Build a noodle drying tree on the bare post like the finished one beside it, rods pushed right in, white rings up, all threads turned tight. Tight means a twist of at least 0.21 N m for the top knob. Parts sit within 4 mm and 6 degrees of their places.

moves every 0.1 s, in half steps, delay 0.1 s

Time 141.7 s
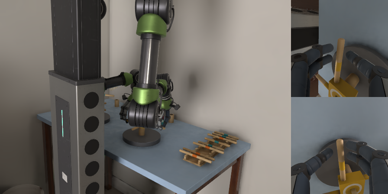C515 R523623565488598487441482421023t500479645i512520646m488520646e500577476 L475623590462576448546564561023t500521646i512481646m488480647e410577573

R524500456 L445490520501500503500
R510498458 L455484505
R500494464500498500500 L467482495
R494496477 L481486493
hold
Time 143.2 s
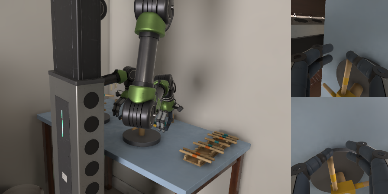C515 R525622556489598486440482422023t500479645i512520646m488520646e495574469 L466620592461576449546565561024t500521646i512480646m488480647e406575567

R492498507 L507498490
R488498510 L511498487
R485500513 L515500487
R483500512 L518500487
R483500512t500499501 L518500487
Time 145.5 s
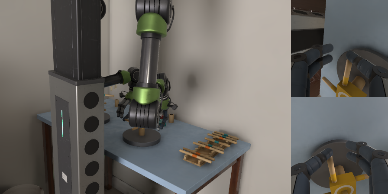C515 R520622561489598485440482422023t500479645i512520646m488520646e500576471 L472620587461576448545565562024t500521646i512480646m488480647e407576572

R492500494500510500500 L507500508498512499500
R491498491500512500500 L506500510498514499500
R489498490502512501500 L506500510499514497500
R494500490 L503498508501510498500
R499500493500504500500 L499498506
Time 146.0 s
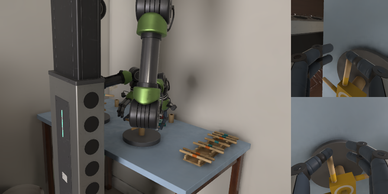C515 R518622559488598486435482426024t500479646i512520646m488520646e500575470 L473620589457576451550565558023t500521646i512480646m488480647e409576573

R504500493 L495498506
R505498494 L492500507
hold
R502500496
hold
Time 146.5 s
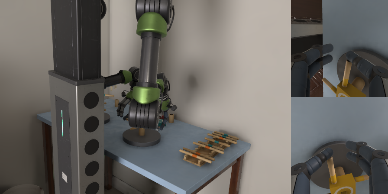C515 R519622558488598486434482427023t500479646i512520646m488520646e500575469 L472620591457576452551565557024t500521646i512480646m488480647e409576572

Rt500499500
hold
R500496500 L501496503
R504476502 L507482513
R508454506t500496500i500505500m500505500 L513466522t500504500i500496500m500496500
R518432522504502502500t500488500i500513500m500513500 L513458529504500493500t500512500i500488500m500488500
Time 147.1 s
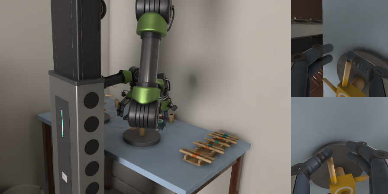C515 R519621558488598486434481427024t500478646i512520646m488520646e500575469 L472619591456576452551565557024t500521646i512480646m488480647e410577573

R527426545509504504500t500485500i500516500m500516500 L505460525508500488500t500520500i500480500m500480500
R537448579517508506500m500512500 L492478512511502483500t500525500i500474500m500475500
R542480608522510509500 L486496497510502485500
R545504625526512511500 L499498497504502493500
R548514633528514512500 L520490505496502504500m500495499
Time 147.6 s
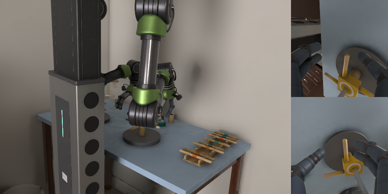C515 R525609570484599495432485429054t500464646i512535646m488535647e500578482 L473613595463582457557557559073t500546646i512456647m488456647e409576571

R550518634530514511500 L527488509493500510500
R552522633530514511500 L519492507493500510500
R550524632530514512500 L504498502
R547526630530514512500 L495502497497500505500
R545526630530514512500 L494504495
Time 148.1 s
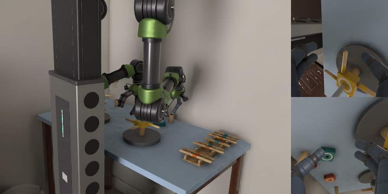C515 R536614600475595517426493434056t500463646i512536646m488536646e506580501 L477611596459579454554561557081t500550646i512451647m488451646e415578574

R545526630530514511500 L496504496498498504500
R546524623528512512500 L497504496498498504500
R544524613524510510500 L497504496498500504500
R532530589517508506500 L498504495498500504500
R513534564512506504500 L498504495
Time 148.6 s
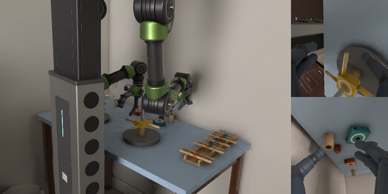C515 R547619628469587538420498440056t500463646i512536646m488536646e514578518 L476612596457577453552564557082t500550646i512451647m488451646e415578574

R501526534 L497504496499500502500
hold
hold
L499498497
hold
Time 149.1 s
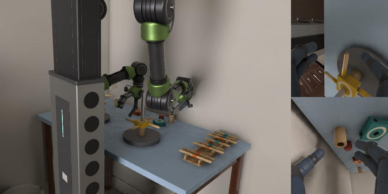C515 R548623637469585543419500442056t500463646i512536646m488536646e516576524 L475613595456576452551565556082t500550646i512451647m488451646e415578574

R498500499
hold
R495506502
R491518504
R486530511t500505500i500495500m500495500
R484538514
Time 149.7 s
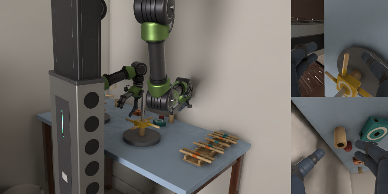C515 R548625638469585543419500442056t500463646i512536646m488536646e516576524 L475613595456576452551565556082t500550646i512451647m488451646e415578574

R482542518t500505500i500495500m500495500
R481544520t500505500i500495500m500495500
R484540519t500505499i500497500
R488530514t500514496i500490498m500490498
R492518507t500504499i500497499m500497499
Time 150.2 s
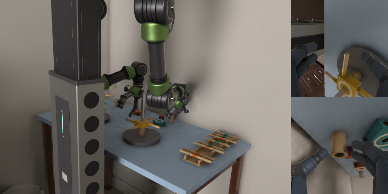C515 R544634642469585543419500442042t500470645i512530647m488529647e516575528 L475613595456576452551565556082t500550646i512451647m488451646e415578574

Rt500498501i500500501m500501500
Ri500503501
R498500499
Rt500504500i500495500m500496500
Rt500505500i500495500m500496500
